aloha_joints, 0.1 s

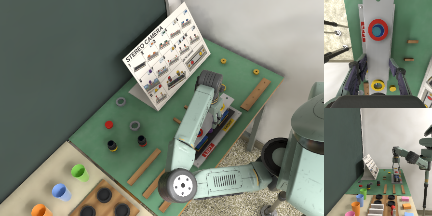R joints -44 110 67 130 60 93 15, 511 -150 937, 0 0 -100, 96 -28 0, 55. Torso joints 589. Base. Camera 323 447 2007, 30 -45 -84, -91 -40 -11
[-0.774, 1.917, 1.165, 2.276, 1.049, 1.629, 0.267, 0.46, 0.589, 0.000, 0.000, 0.000]

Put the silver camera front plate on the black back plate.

[-0.777, 1.909, 1.175, 2.295, 1.056, 1.619, 0.259, 0.39, 0.589, 0.000, 0.000, 0.000]
